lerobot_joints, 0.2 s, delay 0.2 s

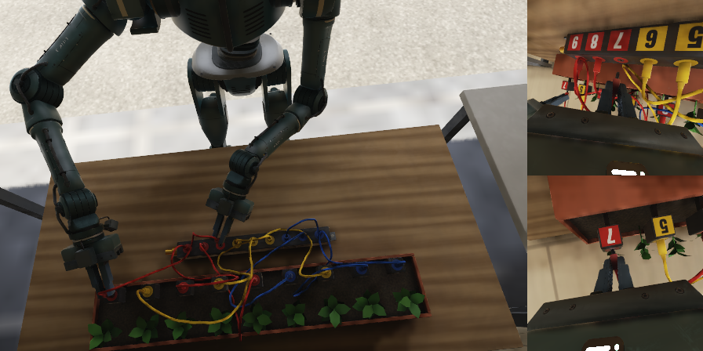R joints 61 53 -74 78 41 -23 39, 681 -331 984, 85 14 -50, -17 99 0, 11. L joints 25 -1 -43 85 -2 -46 21, 565 -79 918, 76 -42 -50, 48 87 0, 11. Torso joints 470. Base. Camera 752 58 1729, -40 -1 -92, 8 100 -4
{"right_j1.pos": 60.7, "right_j2.pos": 53.1, "right_j3.pos": -74.1, "right_j4.pos": 78.4, "right_j5.pos": 40.7, "right_j6.pos": -23.4, "right_j7.pos": 39.2, "right_grip.pos": 10, "left_j1.pos": 24.6, "left_j2.pos": -1.0, "left_j3.pos": -42.7, "left_j4.pos": 85.1, "left_j5.pos": -2.0, "left_j6.pos": -46.4, "left_j7.pos": 20.5, "left_grip.pos": 10, "t1.pos": 470.0, "forward.pos": 0.0, "left.pos": 0.0, "turn_left.pos": 0.0}

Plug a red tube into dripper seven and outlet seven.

{"right_j1.pos": 61.2, "right_j2.pos": 51.1, "right_j3.pos": -77.0, "right_j4.pos": 74.5, "right_j5.pos": 45.4, "right_j6.pos": -22.7, "right_j7.pos": 35.6, "right_grip.pos": 0, "left_j1.pos": 25.0, "left_j2.pos": -1.2, "left_j3.pos": -42.7, "left_j4.pos": 84.4, "left_j5.pos": -1.9, "left_j6.pos": -46.2, "left_j7.pos": 20.5, "left_grip.pos": 0, "t1.pos": 469.6, "forward.pos": 0.0, "left.pos": -0.1, "turn_left.pos": 0.0}
